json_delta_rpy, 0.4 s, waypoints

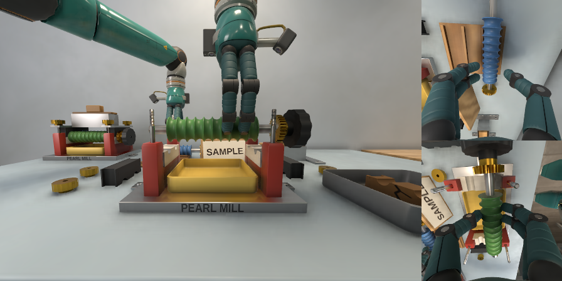R 406 -31 110, -1 0 -100, -100 0 1, 31, tips 0 -24 144, 12 23 146, -12 24 146. L 650 117 78, 1 0 -100, 100 1 1, 42, tips 0 30 145, 12 -29 147, -12 -29 147. Base. Head 1 6. Camera 187 1 106, 99 1 -10, 1 -100 0

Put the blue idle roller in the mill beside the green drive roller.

{"right": {"position": {"x": -2.0, "y": -2.0, "z": 0.0}, "rotation": {"roll": 1.3, "pitch": 0.0, "yaw": 0.0}, "grip": 0.13, "thumb": {"thumb_x": 0.0, "thumb_y": 38.3, "thumb_z": -20.1}, "index": {"index_x": 0.0, "index_y": -34.6, "index_z": -17.7}, "middle": {"middle_x": 0.0, "middle_y": -33.6, "middle_z": -15.8}}, "left": {"position": {"x": 0.6, "y": 0.3, "z": 0.8}, "rotation": {"roll": 0.0, "pitch": 0.2, "yaw": -0.5}, "thumb": {"thumb_x": 0.0, "thumb_y": -0.7, "thumb_z": 0.0}, "index": {"index_x": 0.0, "index_y": -0.2, "index_z": 0.0}, "middle": {"middle_x": 0.0, "middle_y": 1.1, "middle_z": -0.1}}, "base": {"forward": -0.1, "left": 0.2, "turn_left": 0.0}, "head": {"pan": -0.2, "tilt": 0.0}}
